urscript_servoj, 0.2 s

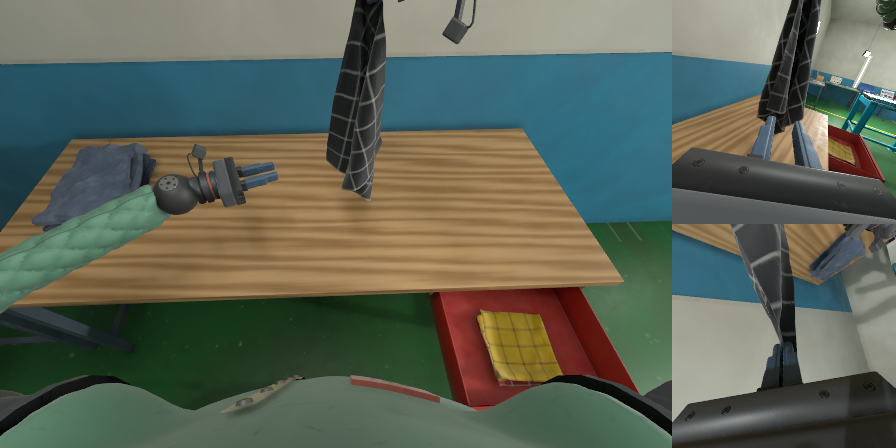R joints 118 55 -105 128 71 -30 -137, 704 -64 1424, 56 69 -45, -76 64 3, 2. L joints 21 63 -43 126 140 -17 -82, 620 154 1109, 38 -92 -4, -93 -38 0, 25. Torso joints 835. Base. Head 0 54. Camera 134 1 1584, 58 0 -82, 0 -100 0
servoj([2.0671, 0.9608, -1.8363, 2.2314, 1.2446, -0.5281, -2.3884]) # right
rq_move(251) # right
servoj([0.3613, 1.0915, -0.7481, 2.1927, 2.4383, -0.3032, -1.4333]) # left
rq_move(197) # left
set_torso([0.835])
set_base([0.000, 0.000, 0.0000])
set_head([-0.0009, 0.9491])

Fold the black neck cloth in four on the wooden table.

servoj([2.0756, 0.9790, -1.8678, 2.2067, 1.4337, -0.4177, -2.6532]) # right
rq_move(255) # right
servoj([0.3726, 1.0890, -0.7724, 2.2110, 2.4125, -0.2590, -1.4197]) # left
rq_move(204) # left
set_base([0.000, 0.000, 0.0003])
set_head([-0.0009, 0.9475])
